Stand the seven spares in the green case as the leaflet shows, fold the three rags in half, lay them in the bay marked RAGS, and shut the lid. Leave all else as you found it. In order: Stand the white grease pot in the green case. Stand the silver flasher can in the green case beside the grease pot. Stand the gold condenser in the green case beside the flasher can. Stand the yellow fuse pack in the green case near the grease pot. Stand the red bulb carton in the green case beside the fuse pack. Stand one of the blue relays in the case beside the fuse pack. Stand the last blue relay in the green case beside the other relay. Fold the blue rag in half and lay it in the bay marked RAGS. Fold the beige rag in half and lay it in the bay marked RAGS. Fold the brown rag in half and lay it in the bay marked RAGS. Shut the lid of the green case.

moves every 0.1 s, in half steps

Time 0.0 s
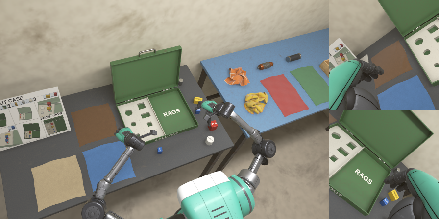C556 R594832457500600500453500588096t515488623i521606624m504606625r487607622l472604602e670833412 L495835414499600500548500412096t515512623i521394624m504394625r487393622l472396602e465823327

hold
E502510
E508536
E516569
E522596
E524604
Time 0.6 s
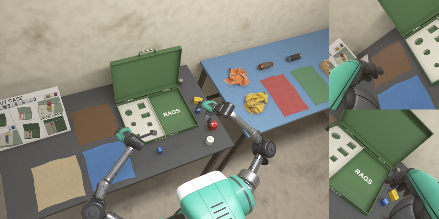C556 R594832457500600500453500588096t515488623i521606624m504606625r487607622l472604602e670833412 L495835414499600500548500412096t515512623i521394624m504394625r487393622l472396602e465823327

E520590
E513559
hold
hold
hold
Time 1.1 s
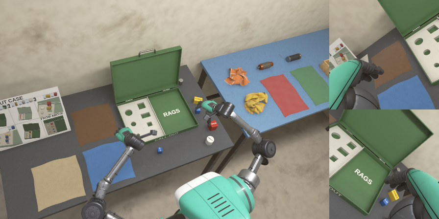C556 R594832457500600500453500588096t515488623i521606624m504606625r487607622l472604602e670833412 L495835414499600500548500412096t515512623i521394624m504394625r487393622l472396602e465823327

hold
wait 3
Rr500498500
Ri501500500m501500500r500475500l501490505
Ri502500500m502500500r501445484l504460505
Ri502500500r502442458l507438483
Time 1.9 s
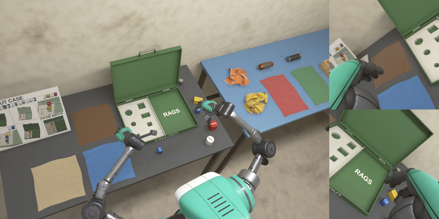C556 R594832457500600500453500588096t515488623i523605624m505606625r488562613l475574609e670833412 L495835414499600500548500412096t515512623i521394624m504394625r487393622l472396602e465823327

Rr502465448l506450456
Rr501489468l503478457
Rl500499478
Rr501500498l500501494
R503502499t500501500i500499500m500499500r501500498l501500498 L497500496
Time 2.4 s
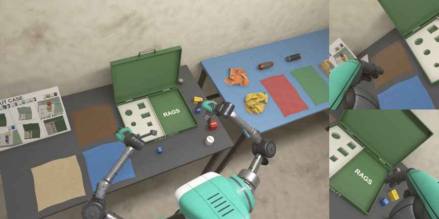C556 R594832457500600500453500588096t515488623i523605624m506606625r490540570l479539563e670833412 L495835414499600500548500412096t515512623i521394624m504394625r487393622l472396602e465823327

R509518500r500500498l501500498 L484502487
R519534499t500502501i500498501m500497500r500500496l500501497 L471504475
R528552499r500500498l500500498 L455506462
R533562498t500503501i500497501m500497500r500500498l500500499 L447506455
R535568499t500506502i500497501m500499500l500500499 L442506452
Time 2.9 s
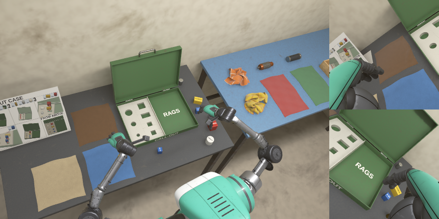C556 R600843457500600500453500588096t515491624i523602626m506603625r490540566l479539560e678835406 L485836406499600500548500412096t515512623i521394624m504394625r487393622l472396602e461825318

R535568499t500511502i500495501m500497500r500500498l500501498 L442508452
R535568499t500502500i501499500m500499500r500501500l500501500 L442508452
R537568500t500507501i500498500m500495500r500501499l500500499 L440508451
R536568501t500497499i500500499m501497500r500500501l500499501 L442508452
R534568500t500499499i500497499m501495500 L442508452e497506435
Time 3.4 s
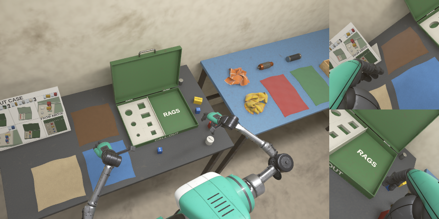C556 R609861457500600500453500588086t515497625i523598626m506598625r490540566l479539559e689834393 L470839394499600500548500412096t515512623i521394624m504394625r487393622l472396602e458830302

R534568500 L442510452
R537568500i500496500m500496500 L442508452
R537568500500498500500t500502499 L441508454
R535566499t500505501i500495501m500497500r500500499 L441508454
R531560501t500516502i500491501m500492500r500500497l501501498 L446506457
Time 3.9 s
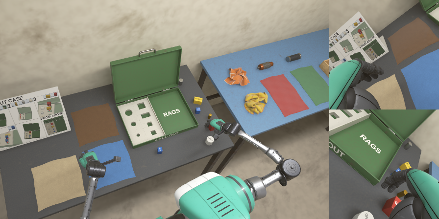C556 R618878457500600500452500588077t515501625i523592626m507593625r490540566l479539559e695830382 L455841382499600500548500412096t515512623i521394624m504394625r487393622l472396602e459831287

R527552501t500502500i501500500m500499500r499500500l501500500 L455506462
R521540500t500505500i500499500m500498500r500501500l500500499 L467506473
R514528499t500494499i500503499m500503500r500500501l500500501 L478504481
Rt500497499 L489500492
R502504501r500500501 L496500495501500498500
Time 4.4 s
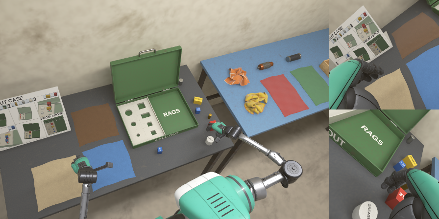C556 R621886457500600500452500588074t515503625i524591625m507592625r490540566l479539559e696828379 L449842377500600500548500412096t515512623i521394624m504394625r487393622l472396602e460832280

R500500500 L500500500
hold
hold
R500502500i500499500m500499500
R500510500
R500520500t500502500i500498500m500497500
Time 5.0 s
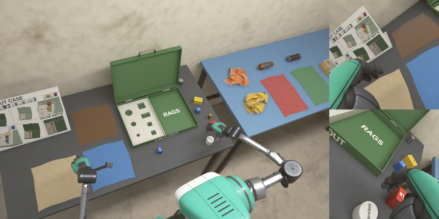C556 R621887457500600500452500588074t515502624i524591625m507591625r490540566l479539559e696828379 L449842377500600500548500412096t515512623i521394624m504394625r487393622l472396602e461832280

R499532502t500505500i500497500m500498500r500500499
R501538503t500502500i500497500m500498500r499500500
R501542503t500503500m500498500r499500500
R502542501t500507500i500496500m500496499r500500498l500500499
R500538500t500501500i500499500m500499500r501500500l501500500
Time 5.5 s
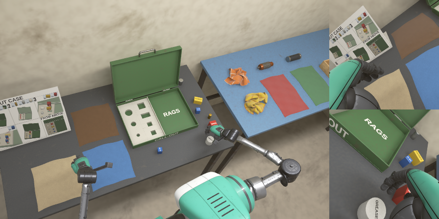C556 R622896458500600500452500588064t515508624i524587625m507587625r490540566l479539559e695829381 L449842377500600500548500412096t515512623i521394624m504394625r487393622l472396602e461832280

R500534500t500505500i500496500m500497500r501500500l500500499
R500526500t500499500i500499500m500499500r500500501l500500501
R500518500m500499500
R500510500i500501500
hold
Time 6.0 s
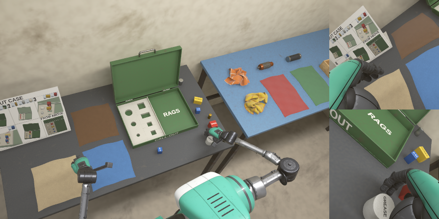C556 R621902458500600500452500588061t515509624i524585625m507586625r490540566l479539560e694830383 L449842377500600500548500412096t515512623i521394624m504394625r487393622l472396602e461832280

hold
Rt500503500i500497500m500497500
Rt500505500i500494500m500495500
Rt500505500m500495500
Rt500504500i500495500m500495500
Rt500504500i500495500m500495500
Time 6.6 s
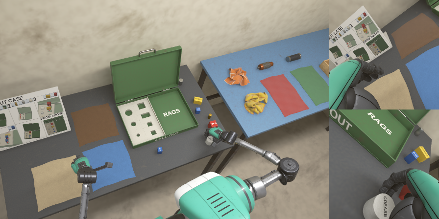C556 R621903458500600500452500588051t515514624i524579625m506580625r490540566l479539560e694830383 L449842377500600500548500412096t515512623i521394624m504394625r487393622l472396602e461832280

Rt500504500i500495500m500495500
Rt500504500i500495500m500495500
Rt500504500i500496500m500495500
Rt499500500i500495500m499500500
Rt500503500i500499500m500499500
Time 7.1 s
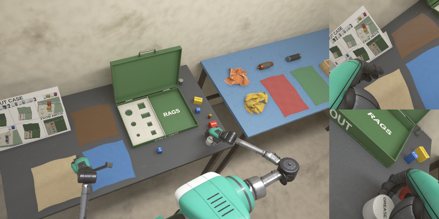C556 R621902458500600500452500588042t515517625i524573625m506574625r490540566l479539560e694830383 L449842377500600500548500412096t515512623i521394624m504394625r487393622l472396602e461832280

Rt500508499i500498500m500497499r500500498l500500498
Rt501513498i499497499m500495499r500500497l501500497
Ri499496499r500500497
Rt501512498i499493499m500493499r500500497l501501497
Rr500500497
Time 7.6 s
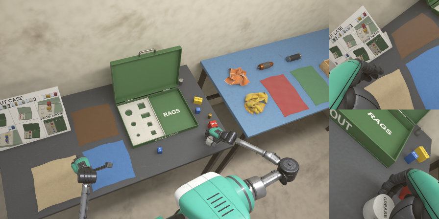C556 R621902458500600500452500588040t515519624i523573625m506574625r490540563l479540556e694830383 L449842377500600500548500412096t515512623i521394624m504394625r487393622l472396602e461832280

Rm500493498r500500497l500500498
Rr500500497l500500498
R500496500
R500486500i500494499r500501497l500501498
R500472500
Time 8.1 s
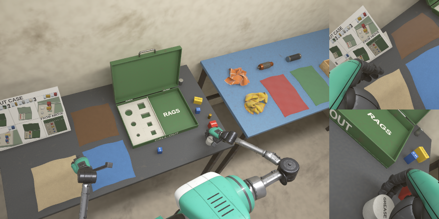C556 R621902458500600500452500588039t515518624i524572626m506573625r490540558l479540553e695830383 L449842377500600500548500412096t515512623i521394624m504394625r487393622l472396602e461832280

R500460500e506500489
R500452500r499501499l500501499
R496448500
R490452497
R474458497r500502499l500500499
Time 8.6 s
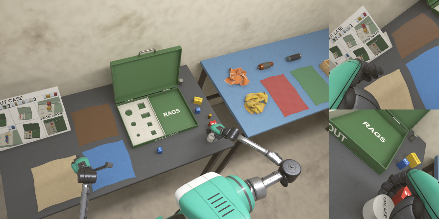C556 R621890458500600500452500588039t515518624i524572626m506573625r490542557l478542552e695830381 L449842377500600500548500412096t515512623i521394624m504394625r487393622l472396602e461832279

R459466496
R444474494
R436478492
R430482491
R427484492
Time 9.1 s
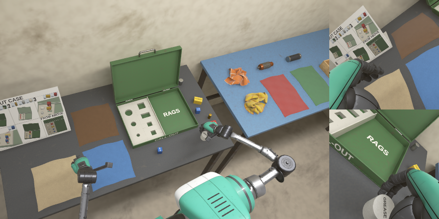C556 R607884456500600500452500588039t515518624i524572626m506573625r490543556l478542551e691834390 L449842377500600500548500412096t515512623i521394624m504394625r487393622l472396602e461832279

R427482492
R427482492
R428482490
R430484491
R436484492
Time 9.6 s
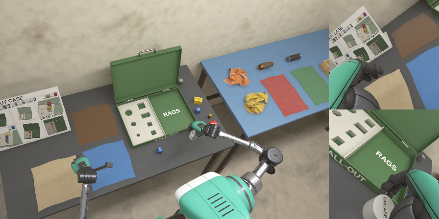C556 R588880454500600500452500588039t515518624i524572626m506573625r490543556l478542551e680841404 L449842377500600500548500412096t515512623i521394624m504394625r487393622l472396602e461832279

R444484494
R457488495t502512498i499494499
R471492495
R486496497
hold
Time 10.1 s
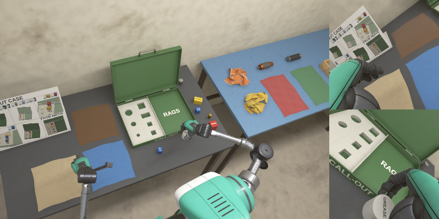C556 R578877453500600500452500588039t516518624i524572626m506573625r490543556l478542551e672845410 L449842377500600500548500412096t515512623i521394624m504394625r487393622l472396602e461832279

hold
hold
B504497501
B511491502
B520485504
B527479505
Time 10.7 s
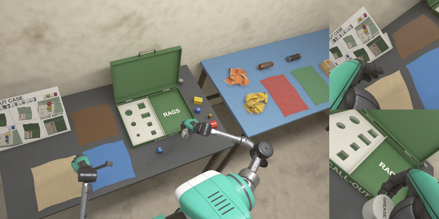C556 R578876457500600501451499587039t517518624i524572626m506573625r490543556l478542551e672845416 L449842380500600501548500412096t515512623i521394624m504394625r487393622l472396602e462832283

R501504510 B533475506
B537471507
Rt500513498m500495499 B540469508
B541469509
B539470508
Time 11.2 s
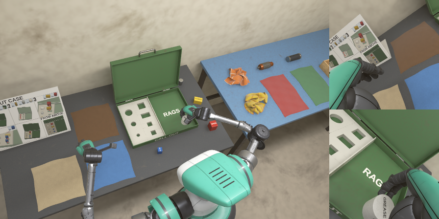C556 R578877481500600500449500586039t516519624i524572626m506574625r490543556l478542551e673845441 L451842401500600500550500414096t515512623i521394624m504394625r487393622l472396602e466832304

B536472507
B532475506
B526480505
B518486504
B510492502
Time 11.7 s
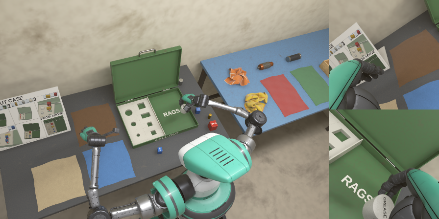C556 R578878501500600500447500585039t516519624i524572626m506574625r490543556l478542551e673845462 L453842418500600499552499415096t515512623i521394624m504394625r487393622l472396602e469832320

hold
hold
hold
hold
hold
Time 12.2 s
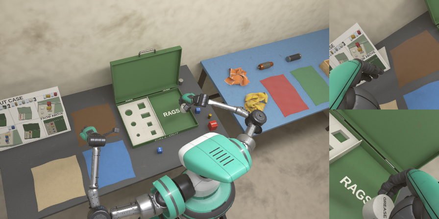C556 R577877501500600500447500585039t516519624i524572626m506574625r490543556l478542551e673845463 L452842417500600500552500415096t515512623i521394624m504394625r487393622l472396602e469832321

R480502502
R457502501
R432504500
R419506502
R413508500500498500500
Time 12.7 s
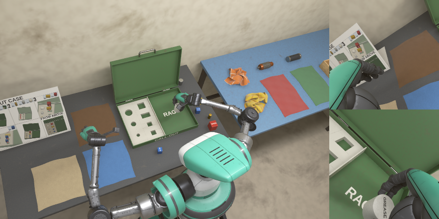C556 R566878501500600500447500585039t516519624i524572626m506574625r490543556l478542551e662848469 L453842418500600500552500415096t515512623i521394624m504394625r487393622l472396602e469832321

R414508503
R415508501
R415508501
R413506500502498501500
R412508502
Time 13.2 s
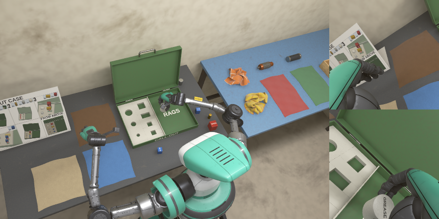C556 R543880502501600500446501584039t516519624i524572626m506574625r490543556l478542551e640851474 L453842418500600500552500415096t515512623i521394624m504394625r487393622l472396602e469832321

R412508502
R414508503
R415506501
R415506501501498503500
R413506500
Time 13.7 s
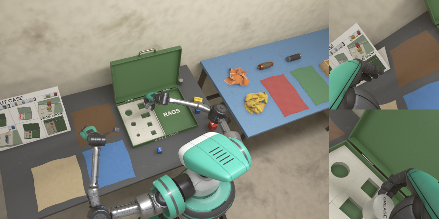C556 R521883503500600500445500584039t516519624i524572626m506574625r490543556l478542551e618850473 L453842418500600500552500415096t515512623i521394624m504394625r487393622l472396602e469832321

R414508503
R414508503t500512498
R418510503500500500500
R431514502
R444522503502498501500
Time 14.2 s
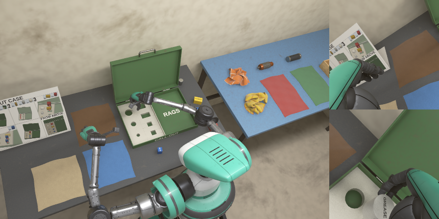C556 R500885503501600499445501583039t516519624i524572626m506574625r490543556l478542551e597847465 L452842418500600500552500415096t515512623i521394624m504394625r487393622l472396602e469832321

R460530504
R472534504
R479534503
R482532503
R487524502
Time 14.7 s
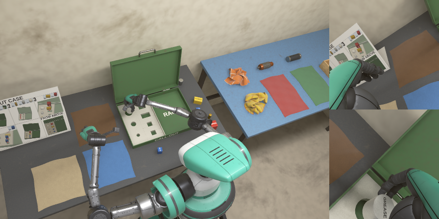C556 R492894504500600500444500583039t516519624i524572626m506574625r490543556l478542551e588848459 L453842418500600500552500415096t515512623i521394624m504394625r487393622l472396602e469832321

R493516500
R497506501
hold
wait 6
R499498497
R499500494
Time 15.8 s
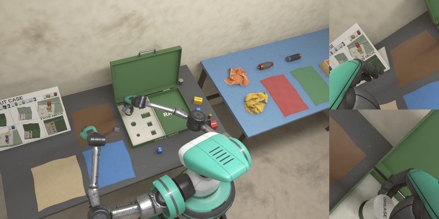C556 R491896504500600500444500583039t516519624i524572626m506574625r490543556l478542551e587849458 L453842418500600500552500415096t515512623i521394624m504394625r487393622l472396602e469832321

R499504494e499492502
R499506497e501490503
R502506501e501492503
R500510500e500496500
R500508500e500496500
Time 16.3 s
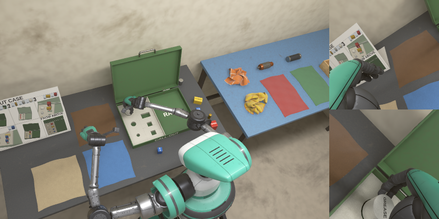C556 R491897503500600500444500583039t516519624i524572626m506574625r490543556l478542551e587847458 L452842418500600500552500415096t515512623i521394624m504394625r487393622l472396602e469832321

R501510498e499496502
R501508498
R500510500
R500510500
R502510501
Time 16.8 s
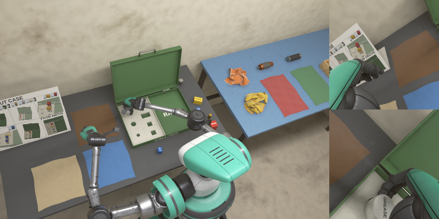C556 R491900503500600500444500583039t516519624i524572626m506574625r490543556l478542551e587847458 L453842418500600500552500415096t515512623i521394624m504394625r487393622l472396602e469832321

R500510500
R500510500
R500498500
R501498498
hold
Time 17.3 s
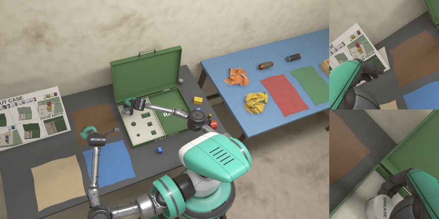C556 R491901503500600500444500583039t515519624i524572626m506574625r490543556l478542551e587848458 L453842418500600500552500415096t515512623i521394624m504394625r487393622l472396602e469832321

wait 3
Rt501510499i499495499m500495499
Rt500504500i500498500m500498500
Rt500499500i500501500m500501500
hold
Rt500499500i500502500m500502500
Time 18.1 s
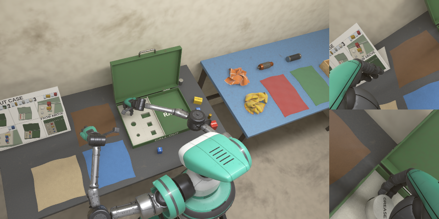C556 R491901503500600500444500583043t515516625i524573626m506575626r490543556l478542551e587848458 L453842418500600500552500415096t515512623i521394624m504394625r487393622l472396602e469832321

Rt500498500i500503500m500503500
Rt500495500i500506500m500505500r500499501l500500501
Rt500493500i500509500m500507500r500498504l501499504
Rt500495500r500499503l500499503
Rt500498500r500499506l501498505
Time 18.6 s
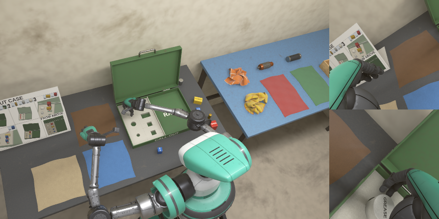C556 R491901503500600500444500583058t515510625i524583626m506583626r490542559l478540554e587848458 L453842418500600500552500415096t515512623i521394624m504394625r487393622l472396602e469832321

Rl500500503
Rr500500504l500501503
Rr500500502l500500502
Rr500500502
hold
Rr500499501l501500501
Rr500499501
R500498500l501500501
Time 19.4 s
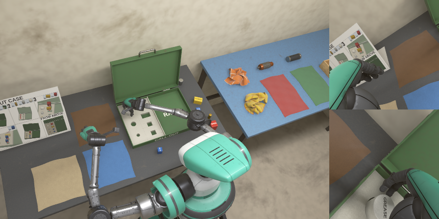C556 R491901503500600500444500583058t515510625i524583626m506583626r490540566l479540559e587848458 L453842418500600500552500415096t515512623i521394624m504394625r487393622l472396602e469832321

R500486500l500499501
R500472500
R502456501
R503450499
R513448501
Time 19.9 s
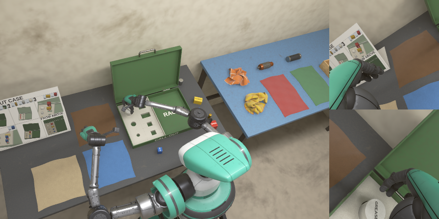C556 R491892503500600500444500583058t515510625i524583626m506583626r490540566l478539560e587844459 L453842418500600500552500415096t515512623i521394624m504394625r487393622l472396602e469832321

R527452505498502499500
R552462511500504500500
R574472513500506500500
R591480516500506500500
R595480517498506499500
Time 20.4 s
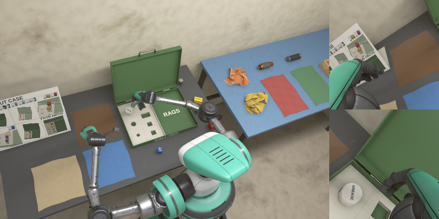C556 R507884506500600501448499585058t515510625i524583626m506583626r490540566l478539560e603841469 L453842418500600500552500415096t515512623i521394624m504394625r487393622l472396602e469832321

R597480515498506499500
R594482516498506499500
R594484518498506499500
R594486523498506499500
R592490531498508499500
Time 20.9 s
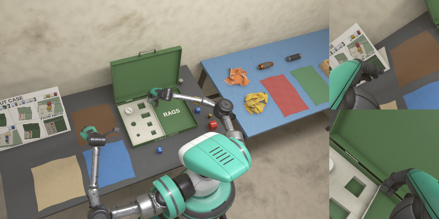C556 R531880511500600500452500588058t515510625i524583626m506583626r490540566l478539560e626840475 L453842418500600500552500415096t515512623i521394624m504394625r487393622l472396602e469832321

R589496539498508499500
R586498544500508500500
R585500548500506500500
R585500548500506500500
R586500546498508499500
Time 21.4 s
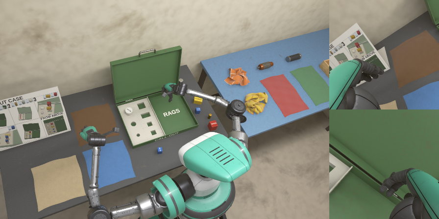C556 R551880521499600500457500590058t515510625i524583626m506583626r490540566l478539560e644840475 L453842418500600500552500415096t515512623i521394624m504394625r487393622l472396602e469832321

R585498545498508499500
R584498547500508500500
R584500547501508498500
R585500548501508498500
R584500547500508500500
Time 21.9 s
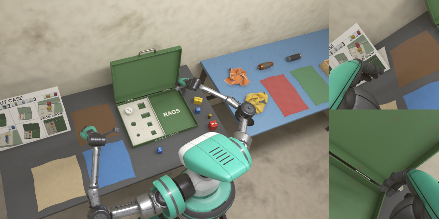C556 R575880534500600500465500594058t515510625i524583626m506583626r490540566l478539560e658840471 L453842418500600500552500415096t515512623i521394624m504394625r487393622l472396602e469832321

R581500548500508500500
R566504553500506500500
R545508556
R523512561500502500500
R508514564
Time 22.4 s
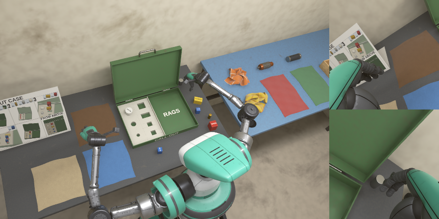C556 R588882548499600499468501595058t515510625i524583626m506583626r490540566l478539560e661840470 L453842418500600500552500415096t515512623i521394624m504394625r487393622l472396602e469832321

R501516559
R500514554
R501510540
R499506528
R500504514
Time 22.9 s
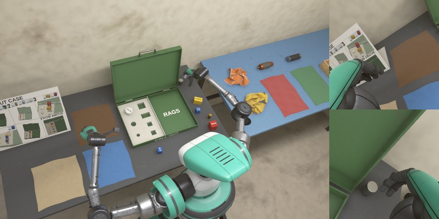C556 R588884559500600499468501595058t515510625i524583626m506583626r490540566l478539560e653842473 L453842418500600500552500415096t515512623i521394624m504394625r487393622l472396602e469832321

hold
hold
hold
R500498500
R498500503i500499500
R493502507
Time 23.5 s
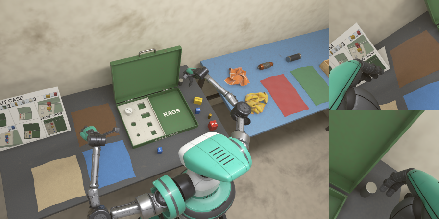C556 R588885560500600500468500595058t515510625i524583626m506583626r490540566l478539560e652842473 L453842418500600500552500415096t515512623i521394624m504394625r487393622l472396602e469832321

R492504509
R494504510
R495504509
R495504509t500501500m500499500
R495504509t500504500i499498500m500498500l501500499
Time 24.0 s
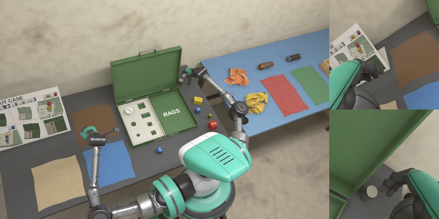C556 R586886562500600499468500595057t515510625i524583626m506583626r490540566l478539560e648842474 L453842418500600500552500415096t515512623i521394624m504394625r487393622l472396602e469832321

R494504510t500501500i500499500m500499500l501500500
R492504509
R494502510
R495502509
R493502507
